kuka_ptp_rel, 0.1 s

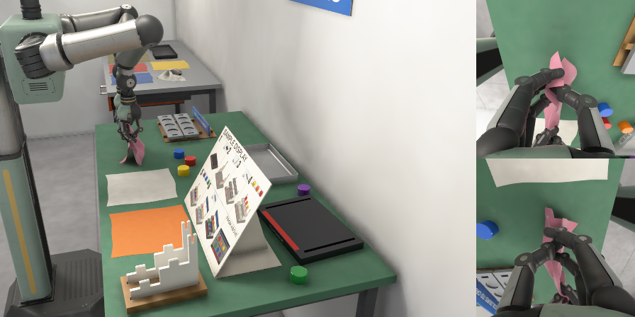R joints 106 13 -119 128 -61 -3 21, 345 -51 927, 0 0 -100, -100 2 0, 0, tips 0 1 142, 23 -9 141, 0 17 147, -23 -6 142. L joints 99 25 -114 133 -69 -8 14, 342 100 925, 1 0 -100, 100 -1 1, 0, tips 0 -2 140, 23 4 142, 0 -17 148, -23 2 143. Torso joints 786. Base. Camera 244 -1746 1617, 28 86 -43, 95 -30 1

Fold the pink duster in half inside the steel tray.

R: PTP_REL {A1 1.28, A2 0.48, A3 1.19, A4 0.72, A5 -0.61, A6 1.57, A7 0.53}
L: PTP_REL {A1 1.45, A2 0.60, A3 1.18, A4 0.87, A5 -0.66, A6 1.91, A7 0.49}
